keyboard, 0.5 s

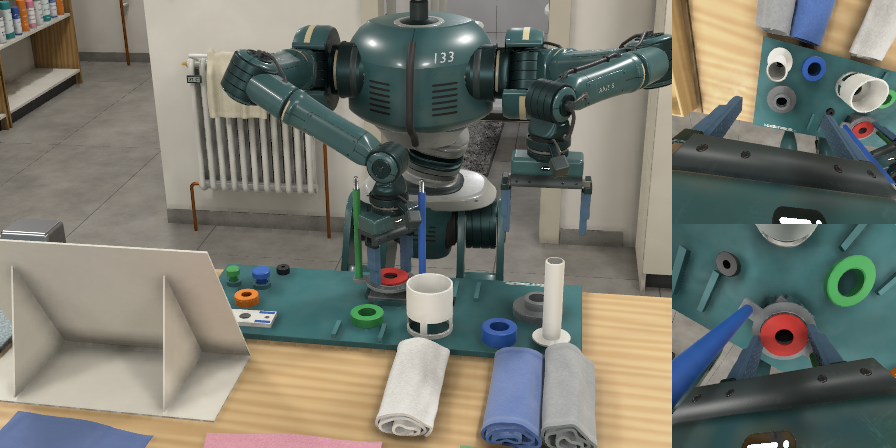R 66 824 1660, 0 100 -1, -77 0 -63, 63. L 311 681 1519, 0 100 0, -98 0 22, 110. Base. Camera 886, -2 40 92, 100 4 0

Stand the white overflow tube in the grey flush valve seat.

R> r4 z10 L> s2 e1
